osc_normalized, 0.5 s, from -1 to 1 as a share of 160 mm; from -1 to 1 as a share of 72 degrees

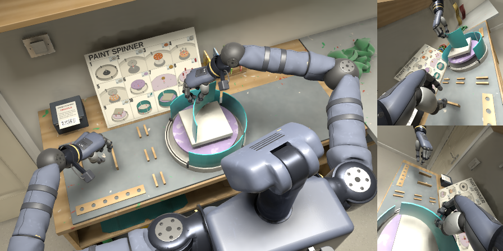R 539 17 240, -3 3 -100, 41 91 2, 0, tips 17 42 123, 21 56 124, 3 52 120, -10 40 66, -21 39 60. L 458 346 190, 16 -19 -97, -62 74 -25, 10, tips 15 -30 124, 15 -66 126, 6 -44 74, -10 -40 66, -21 -39 60. Base. Camera -208 246 1199, 56 -15 -82, -30 -95 -3

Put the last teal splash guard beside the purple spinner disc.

[-0.056, 0.499, -0.002, 0.005, 0.004, 0.360, 1.00, 0.000, 0.000, 0.000, 0.000, 0.000, 0.000, 0.000, 0.000, 0.000, 0.000, 0.000, 0.000, 0.000, 0.000, 0.000, 0.000, 0.000, 0.000, 0.000, 0.000, 0.000, 0.77, 0.000, 0.000, 0.000, 0.000, 0.000, 0.000, 0.000, 0.000, 0.000, 0.000, 0.000, 0.000, 0.000, 0.000, 0.000, 0.000, 0.000, 0.000]
